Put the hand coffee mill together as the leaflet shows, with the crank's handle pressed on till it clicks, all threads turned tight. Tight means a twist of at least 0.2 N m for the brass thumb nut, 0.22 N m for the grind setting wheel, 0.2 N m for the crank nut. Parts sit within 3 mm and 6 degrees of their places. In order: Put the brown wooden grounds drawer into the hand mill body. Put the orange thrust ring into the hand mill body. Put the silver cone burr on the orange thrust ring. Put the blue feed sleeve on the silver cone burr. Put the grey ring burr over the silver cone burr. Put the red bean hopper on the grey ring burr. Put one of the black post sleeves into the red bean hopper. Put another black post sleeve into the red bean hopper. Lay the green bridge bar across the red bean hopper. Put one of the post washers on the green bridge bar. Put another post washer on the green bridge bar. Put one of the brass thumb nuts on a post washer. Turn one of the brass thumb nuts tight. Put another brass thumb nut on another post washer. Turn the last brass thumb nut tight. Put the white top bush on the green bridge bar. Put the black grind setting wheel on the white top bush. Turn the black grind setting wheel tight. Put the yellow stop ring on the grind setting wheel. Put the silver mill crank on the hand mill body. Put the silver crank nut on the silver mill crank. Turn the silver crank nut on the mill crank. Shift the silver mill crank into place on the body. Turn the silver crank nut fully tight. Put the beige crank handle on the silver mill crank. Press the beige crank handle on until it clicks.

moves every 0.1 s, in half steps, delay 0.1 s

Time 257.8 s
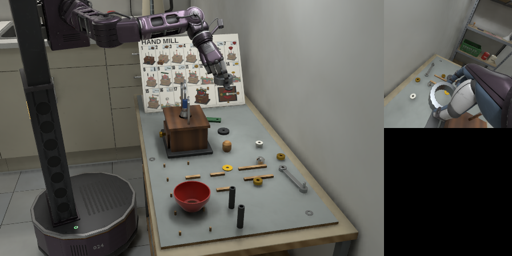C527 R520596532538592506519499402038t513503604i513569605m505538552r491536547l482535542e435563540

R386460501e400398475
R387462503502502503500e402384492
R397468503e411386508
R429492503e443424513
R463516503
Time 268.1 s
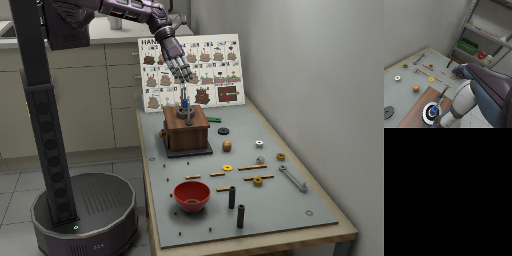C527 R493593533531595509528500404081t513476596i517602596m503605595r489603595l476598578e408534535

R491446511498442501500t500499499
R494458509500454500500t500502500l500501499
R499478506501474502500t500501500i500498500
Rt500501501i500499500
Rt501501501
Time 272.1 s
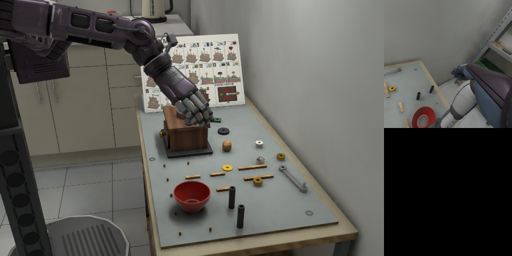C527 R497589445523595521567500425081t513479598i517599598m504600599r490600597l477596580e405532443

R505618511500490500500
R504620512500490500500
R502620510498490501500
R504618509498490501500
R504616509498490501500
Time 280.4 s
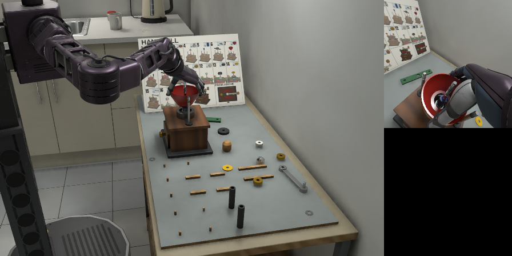C527 R492611534487594531594501535081t513486602i518592603m504590605r490586602l477584588e445570452

hold
R498498501
hold
R500500500506500501500
R500504497514500502500
R503508493516500506500
R503508493512500504500
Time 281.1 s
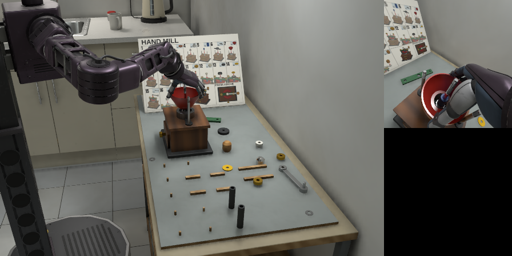C527 R493613534486592536594500535081t513486602i518592603m504590605r490586602l477584588e444569450

R500508497508500501500
R500506497
R500504497
R500500497
R499500498497500500500
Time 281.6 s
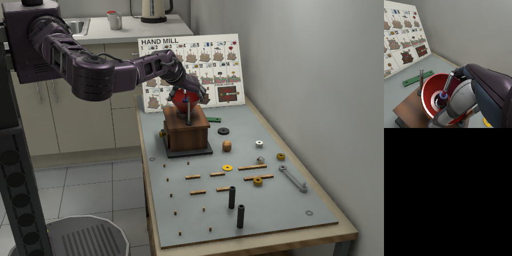C527 R493614533485590540594500535081t513486602i518592603m504590605r490586602l477584588e443568450

R498500501494500499500
R497502507491500497500
R497504509488500496500
R495504511488500496500
R495504511487500495500
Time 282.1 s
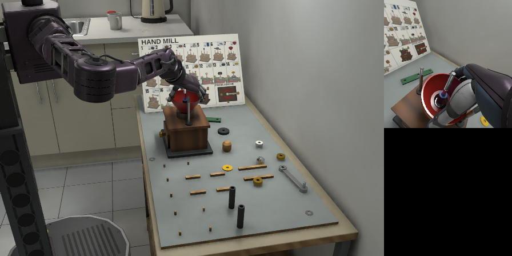C527 R493615533486592536594500535081t513486602i518592603m504590605r490586602l477584588e444569450

R496502508489500495500
hold
R500500503
hold
hold
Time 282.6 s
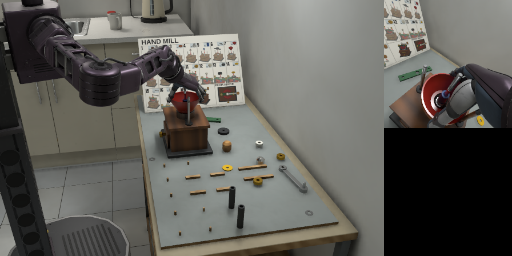C527 R493616534489595529594500535081t513486602i518592603m504590606r490586602l477584588e445572452

Rt498508502i499490503m501495501r500496501
Rt499503501i500497501m500498500r500499500
Rt500499500i500501500m500501500r500501500l500501500
Rt500498499i500503498m500503498r500503500l500503499
Rt500496499i500505497m500505497r500505499l500504498
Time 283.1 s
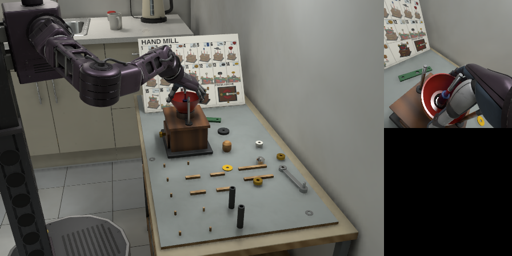C527 R493616534489595530594500535081t513484601i518593603m503592605r489587602l477584588e446572452

Rt500492495i500509494m500509494r500511496l500510494
Rt500496497i500504497m500505497r500509496
R498500501t499499498i499500500m500501499
Rt499502501i499497502
Rt501502501l499503498
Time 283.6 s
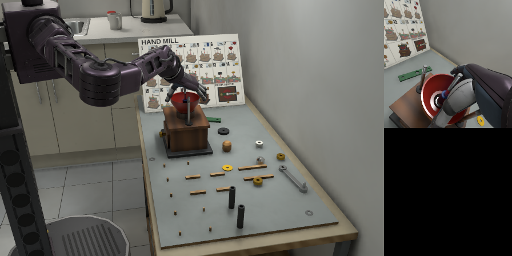C527 R493616534489595530594500535081t512480598i518598599m503598601r489598598l477592583e445572452

Rt500501500
Rt500501500
hold
hold
R498474501
R498448501
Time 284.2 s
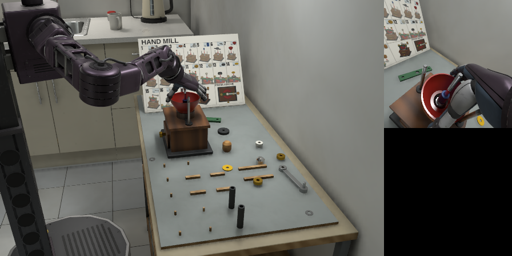C527 R493615534489595530594500535081t512482599i517597600m503597601r489598598l476595581e445572452

R500418503
R498408504
R498416504
R497440502
R500468503
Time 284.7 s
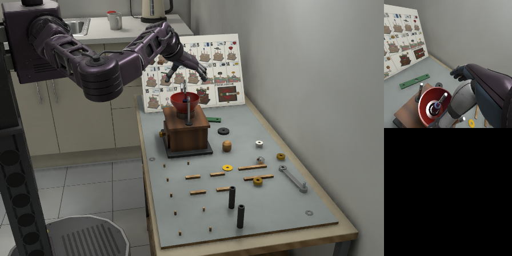C527 R493598534489595530594500535081t512482599i517597600m503597601r489598598l476595581e446569452

R500488503
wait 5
R500500503
hold
hold
hold
Rt500502501i501498501m500499500r500493502l500498501
Rt500504503i502495503m501496502r500465501l501482508
Rt501506504i502494504m502494504r501443483l504452503
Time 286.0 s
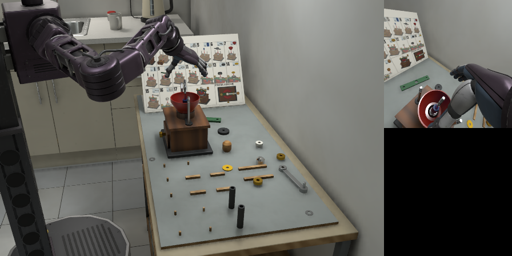C527 R493595534489595530594500535081t512482599i518596600m503597601r489596598l476594581e447569453

Rt501506503i502494503m502494504r502448460l506442479
Ri501496502r502471461l505459463
Rr501492477l502485469
Rm500499500l500500486
Rl500500495
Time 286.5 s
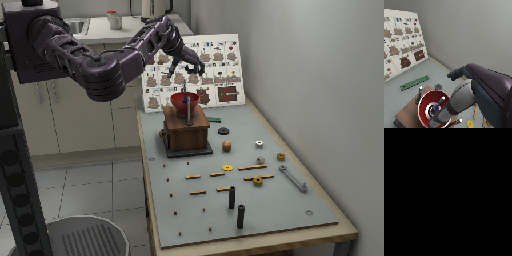C527 R493595534489595530594500535081t513489603i520589605m505590605r491533559l482532554e447569453

R503504491t500512501i500488501m500488500r500501496l501500497
R512512468496500498500m500488500
R521522439493500497500t499514501i500488500m500488500
R530532413491500497500t499512500i500490500m500488500
R534536398491500497500t500513500i500489500m500488500
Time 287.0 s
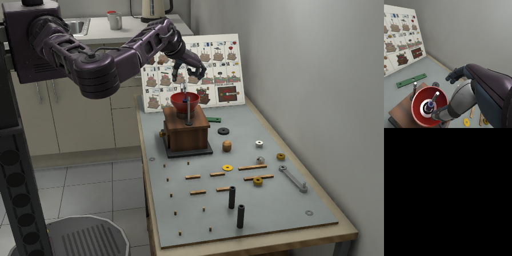C527 R496598526490596527594500535060t512503605i520575605m505577605r491534555l482532550e441563448

R536538394489500495500t500511500i500489500m500488500
R536538397489500495500t500510500i500490500m500489500
R537540396488500496500t500504499i500499499m500498499
R539540395488500496500t500502500i500496500m500496500e483490493
R537538396488500496500m500498500
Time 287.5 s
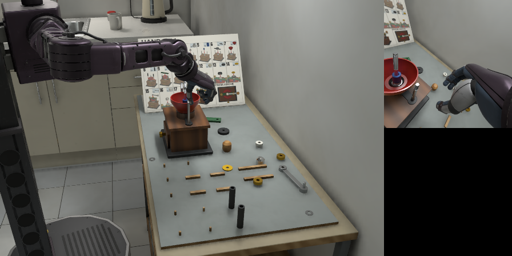C527 R504607503492598520594500535032t512517605i520562605m505562605r491534555l482532550e434555445

R537538396489500495500t501506499i499494499m500495499r500500499l500500499
R536540394487500495500t500502500i500498500m500499500r501500500l500501500
R537540396487500495500t501508498i500496499m500496499r500500499l500500499
R537538396488500496500t500501500i501500500m500499500r500500501l500500501
R537538396489500495500t500499500i500502500m500501500
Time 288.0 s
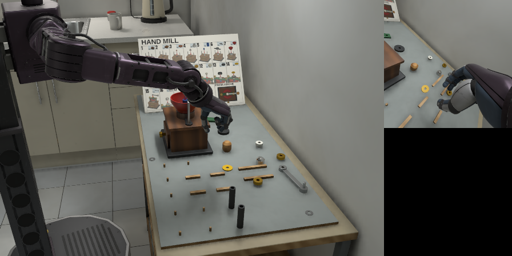C527 R514616477496599510594500535024t513521604i520557605m505558605r492534555l482533549e433556444

R536538397489500495500m500502501
R534546406489500495500
R531556415488500496500
R524562437491500497500
R512558465
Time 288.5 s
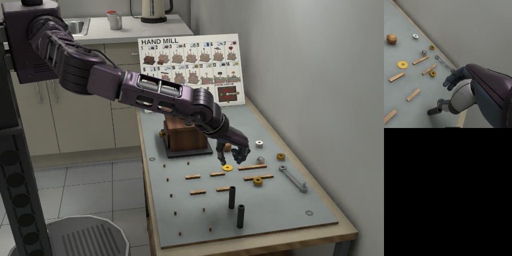C527 R523627453499600503594500535026t513520604i520559605m505559605r492534556l482533550e439564447

R502540489
R498518501
R498504504
hold
hold
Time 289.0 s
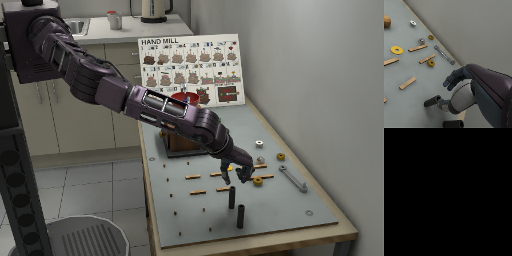C527 R525636448500600500594500535026t513520604i520559605m505559605r492534556l482533550e443570450

R493510500
R487522499
R488532501
R494530502
R498520504
hold
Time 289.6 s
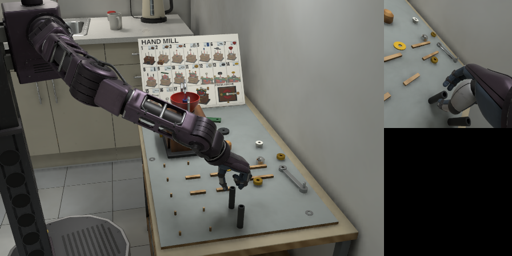C527 R523641448500600500594500535026t513520604i520559605m505559605r492534556l482533550e443571450

hold
Rt500504501i500496501m500495500
R498498501
Rt500504500i500495500m500494500
Rt500505500i500493500m500494500
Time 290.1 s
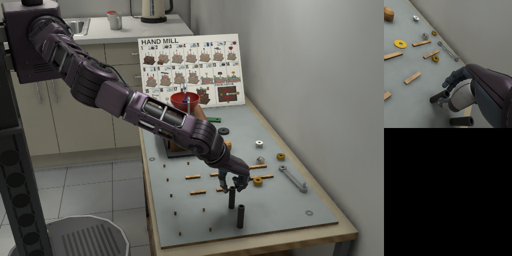C527 R523642448500600500594500535020t513523605i520556606m505555605r492534556l482533550e443572450

Rt500505500i500493500m500494500
Ri500493500m500494500
Rt500500499i500493499m500499499
Rt500500499i500492499m500500499
Rt500507498i499497499m500496498r500500499
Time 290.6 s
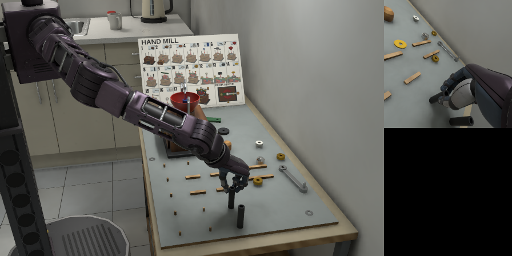C527 R523642448500600500594500535011t513525605i520547606m505550606r492534556l482533550e443572450

Rt501512497m500494498r500500497l501500498
hold
Rt501510498i499498499
Ri499496498r500500498l500500498
Rt500508498r500500498
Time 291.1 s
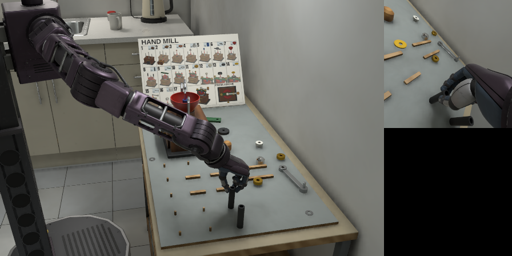C527 R523642448500600500594500535008t513527605i520547606m506549606r492534553l482533548e443572450

hold
Rr500500498l501501498
R500486503
R500464503
R500432503r500501498l500501499
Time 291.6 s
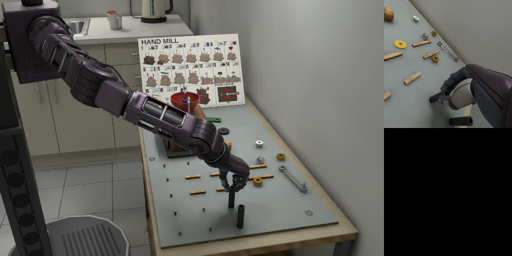C527 R523641448500600500594500535008t513527605i520547605m506549606r492534550l483534545e443572450

R498402501
R498382501t500510497m499494498l500500499
R498372501t500511497i499496499r500501499l500500499
R498372504t500512496i499495498m499493497r500501498
R500372503l500501499
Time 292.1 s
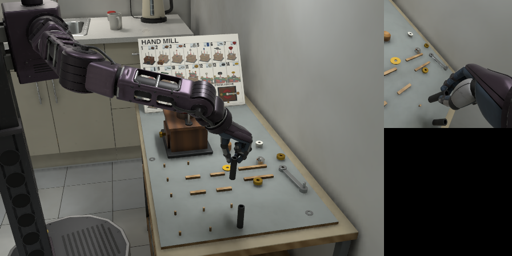C527 R523616448500600500594500535008t513528605i520547606m505549606r492535549l482534544e438562447

R500374503
R500372503
R498392504
R495426506
R492456506
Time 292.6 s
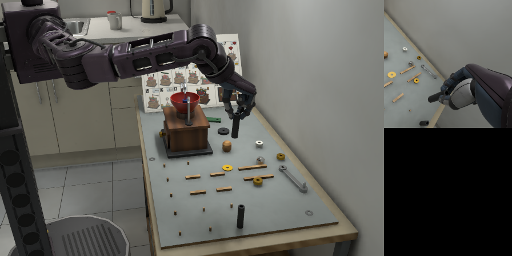C527 R523588448500600500594500535007t513528604i520547605m505549606r492536547l482535543e438559447

R491468508
R491468508
R490466510
R490468510
R486466512
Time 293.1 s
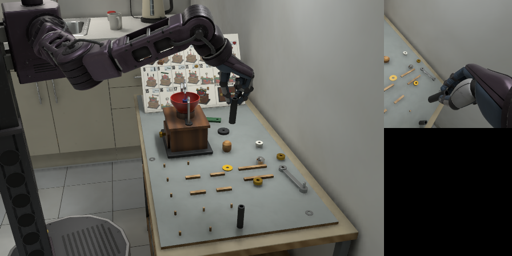C527 R521580449500600500594500535007t513528604i520547605m505549606r492536547l482535543e439559447

R466456531
R440444554e418400477
R414454572e390380474
R402470587e387390484
R397488594
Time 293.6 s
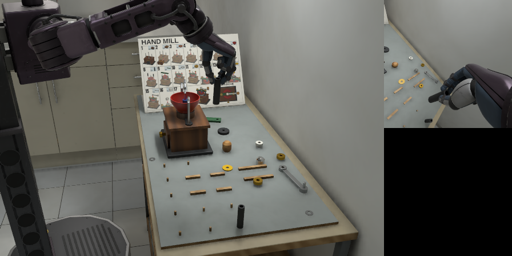C527 R510570459500600499594500535007t513528604i520547605m505549606r492536547l482535543e428547444

R401500586
R406502585
R409500590
R419500600
R430500610
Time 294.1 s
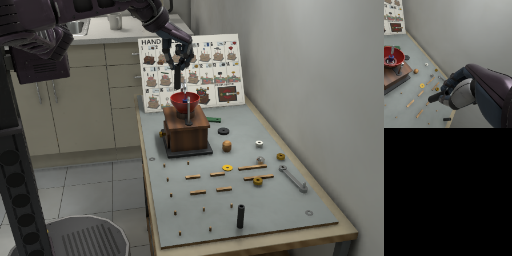C527 R487569479500600500594500535007t513528604i520547605m505549606r492536547l482535543e407535442

R450500617
R468500622e534460520
R489500627t499511497e565454530
R507500626e586448543
R525500627e598440561
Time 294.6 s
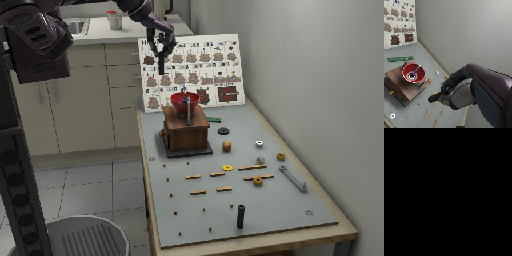C527 R477569506500600499594500535007t513528604i520547605m505549606r492536547l482535543e409525447

R535500624e595430580
R542500624
R542506624e589444604
R542526617e597478591
R538550603e606512575
